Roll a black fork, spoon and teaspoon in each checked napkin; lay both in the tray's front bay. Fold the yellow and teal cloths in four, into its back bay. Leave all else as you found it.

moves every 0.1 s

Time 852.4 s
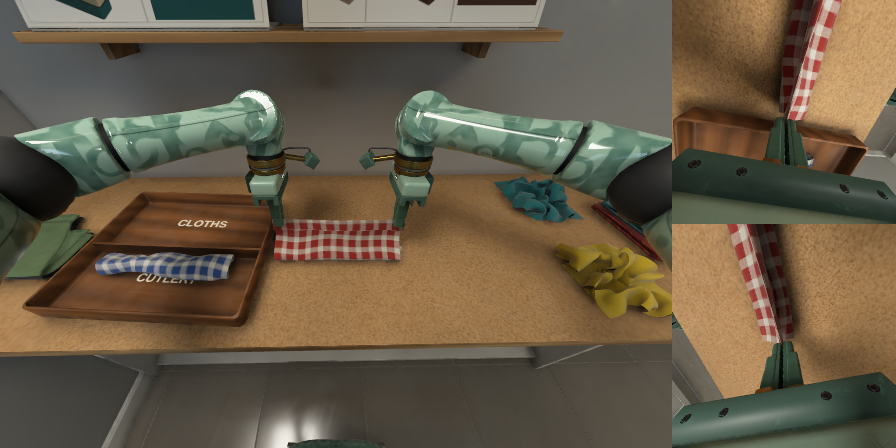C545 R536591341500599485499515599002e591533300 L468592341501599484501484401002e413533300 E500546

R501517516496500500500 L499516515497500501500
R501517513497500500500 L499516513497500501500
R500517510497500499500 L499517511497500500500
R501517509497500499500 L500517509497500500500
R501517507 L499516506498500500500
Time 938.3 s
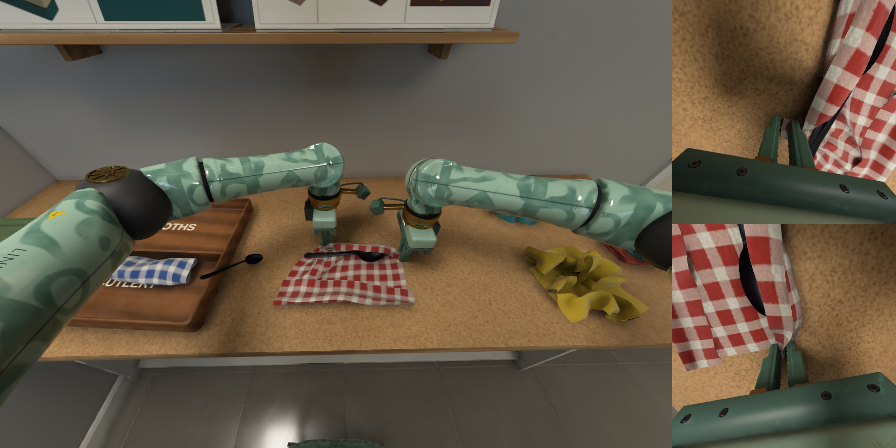C545 R541610332499600501499499600006e603545294 L494609343500600499501499400008e434545305 E500546

hold
R500503500500501500503
hold
R501502500500500500497 L500502501501500500497
hold
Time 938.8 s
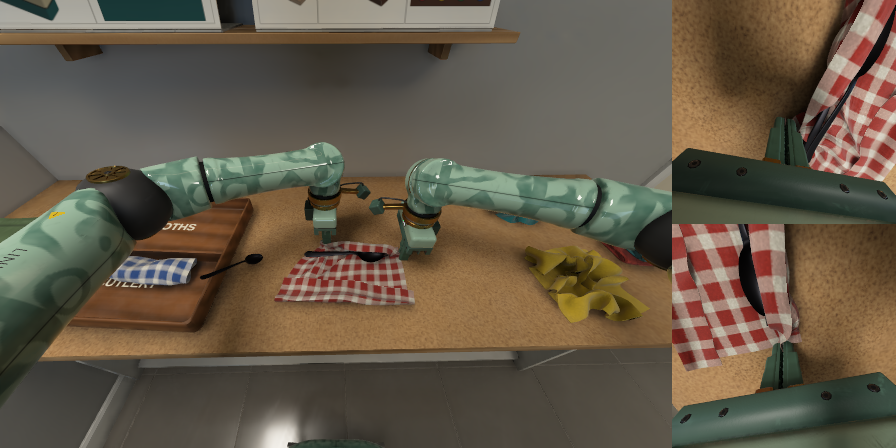C545 R541609332500600501499499600002e603545294 L494609343500600499501499400002e434545305 E500546

R500503500500500500505 L499502501500500500505
hold
R500503500500500499497 L500502500500500501497
L500502500
L500502501501500500500
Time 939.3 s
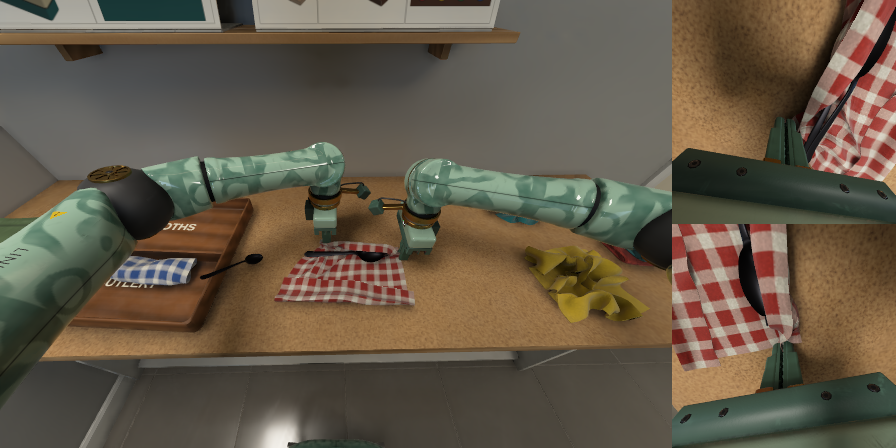C545 R541610332500600501499499600002e603545294 L494609343499600499501499400002e434545305 E500546

R501502499
hold
R500503500499500500504 L500502500500500500504
hold
hold
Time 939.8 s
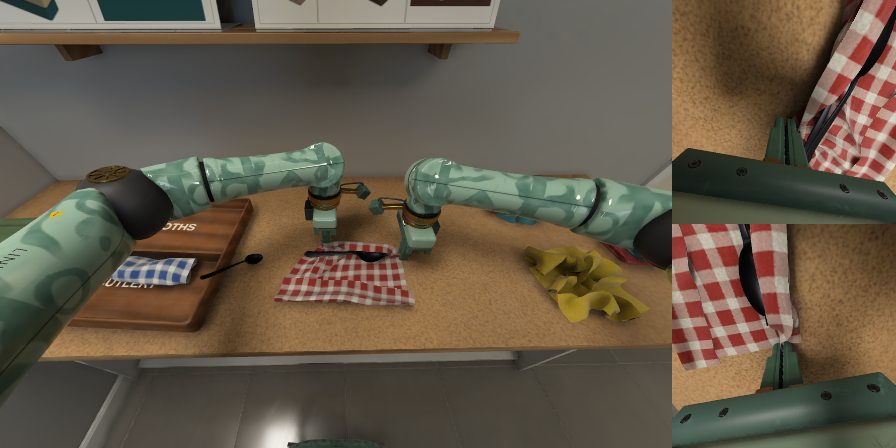C545 R541610332500600500499500600002e603545294 L494609343500600500501500400002e434545305 E500546

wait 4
R501497500 L499498501
R501492501 L498494502500499500500
R501488503 L498490502501498500500
R500486503 L497488502501497500500
R500486504 L495489503500496500500
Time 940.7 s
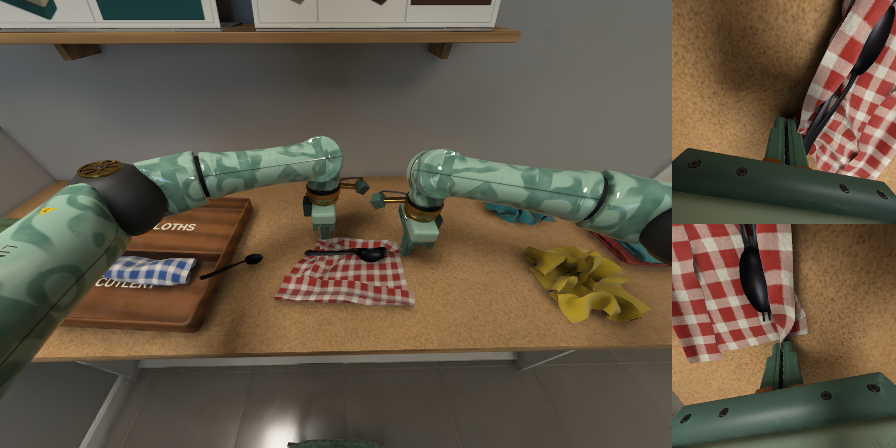C545 R541605332500600500499500600002e603543294 L493606344500600500504500400002e433542304 E500546

R500488507 L494491504500496500500
R500489510 L492492504500495500500
R500490511 L490491504500495500500
R500491512 L489492505500494500500
R500492513 L488494506500495500500
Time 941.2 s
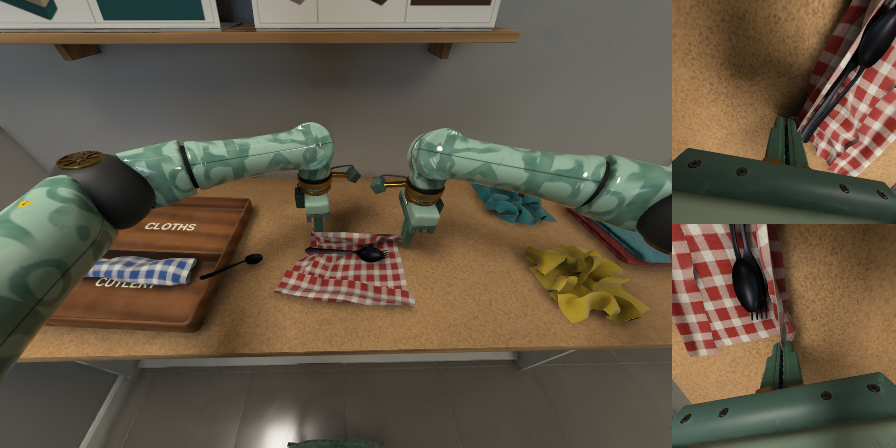C545 R541600338500600500499500600002e600540295 L489602346500600500513500401002e430540304 E500546

R500494513 L488496506500495500500
R500496513 L488497505500496500500
R501498508 L492498503
hold
hold
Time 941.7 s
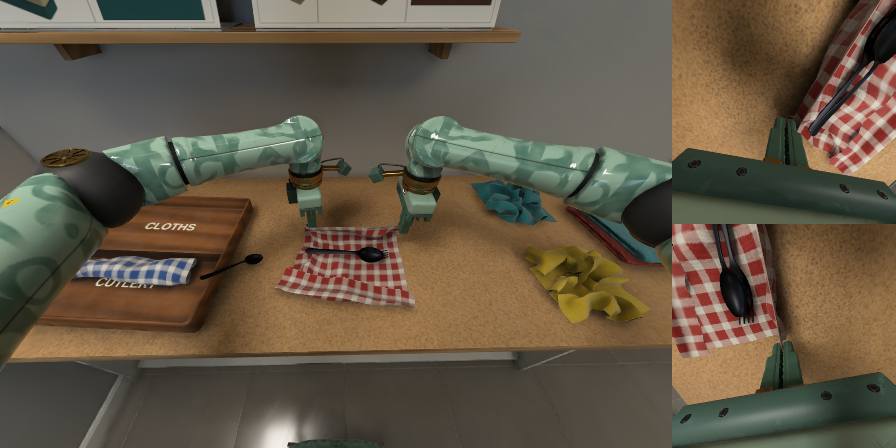C545 R541598343499600500499500600002e597539297 L485600348501600500518500402002e428539304 E500546

hold
hold
R503503504 L497503502500501501500
R503505508 L498505504500502501500
R503508510 L499506505500504502500
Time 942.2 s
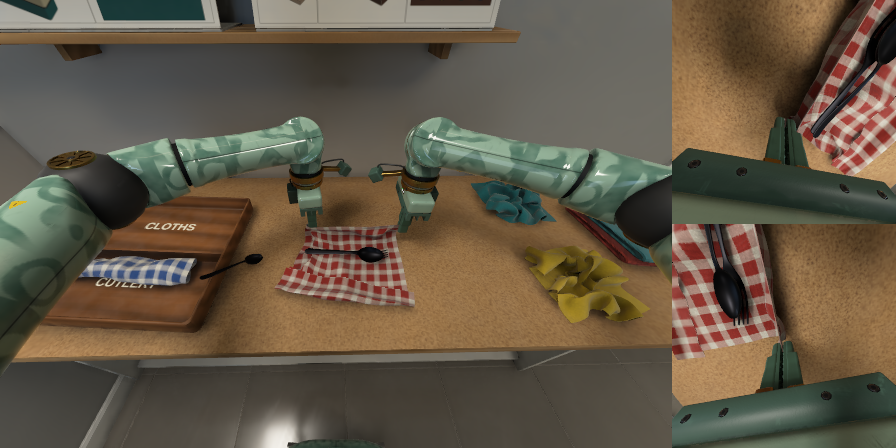C545 R541599345499600500499500600002e596540297 L485601349501600500517499401002e429540304 E500546

R503508511501500499500 L498507505501504502500
R502509512 L498508506501504501500
R502510513 L498508506500505501500
R502510512 L498508507500505501500
R503510511 L498509506500505501500
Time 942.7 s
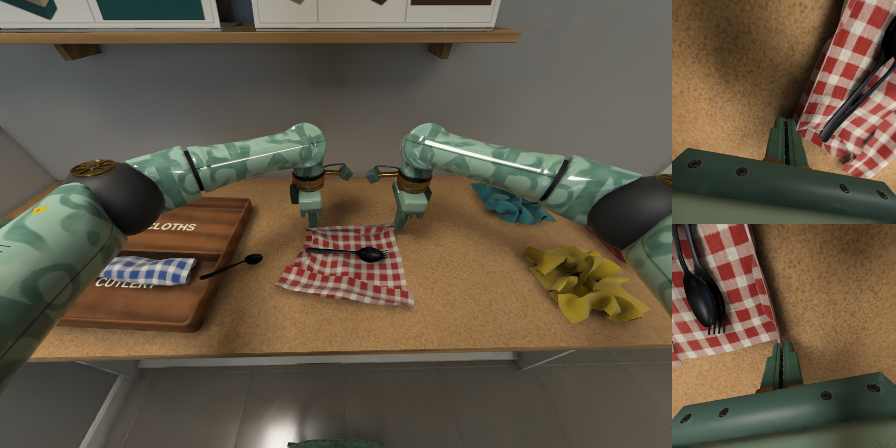C545 R540604351500600500499500600002e592543299 L485605353500600500509500400002e432542304 E500546

R502509510 L498508506501505501500
R502508508 L498507505501504501500
R503505505 L498504503
L497502501
hold
L497501500500501501500
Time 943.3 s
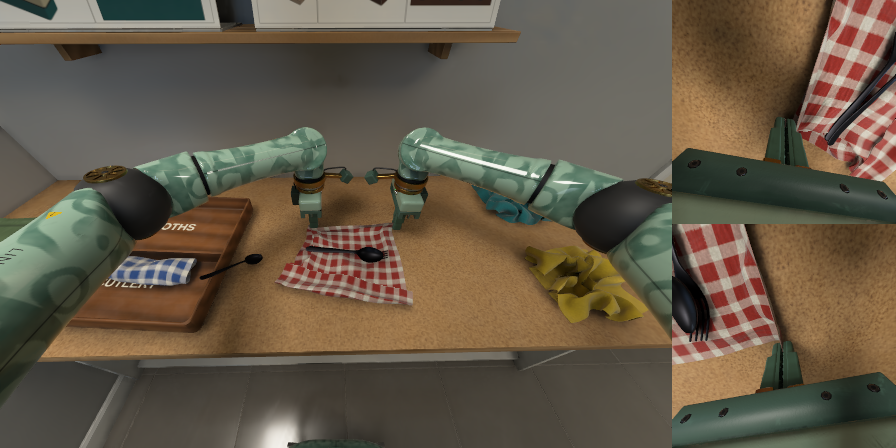C545 R540607354499600500499500600002e589545300 L486608354500600500505500400002e434545304 E500546

hold
hold
L500499499500500500500
hold
hold
hold
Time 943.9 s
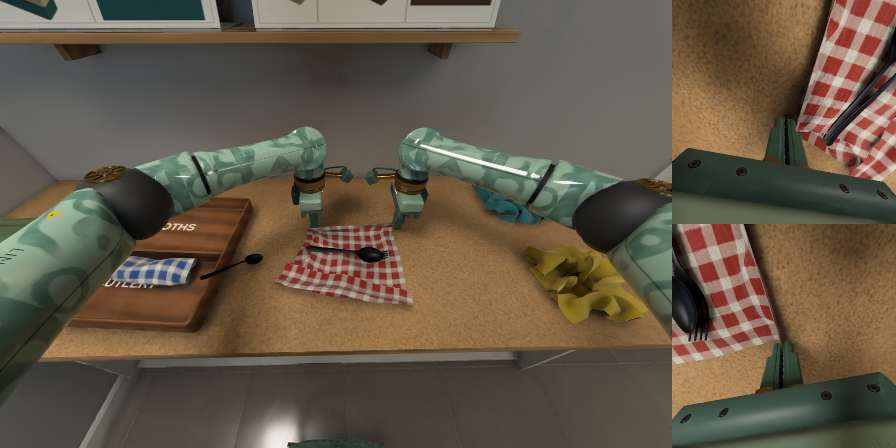C545 R541607354500600500499500600002e590545300 L486607354501600500505500400002e434545304 E500546

R502500500500501499500 L498501500500500501510
L498501500500500501507
hold
hold
hold
L500499499500501500496
